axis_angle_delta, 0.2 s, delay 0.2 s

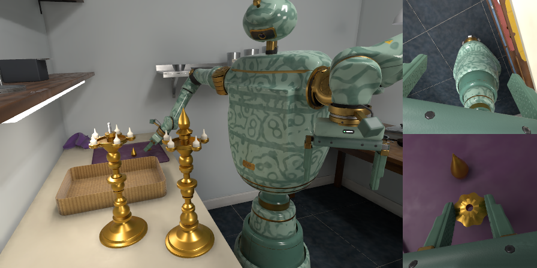R 261 -691 54, 51 -48 -71, -68 -74 1, 40. L 257 365 284, -1 0 -100, 57 -82 0, 110. Base. Camera 741 592 523, -53 -80 -28, -83 56 -3

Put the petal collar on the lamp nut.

right position: 5.4 8.3 4.2; rotation: 0.01 -0.02 1.00 9.4; gripper: 3.0
left position: 0.0 0.0 0.0; rotation: -1.00 -0.08 0.06 0.1
base: 0.0 0.0 0.0
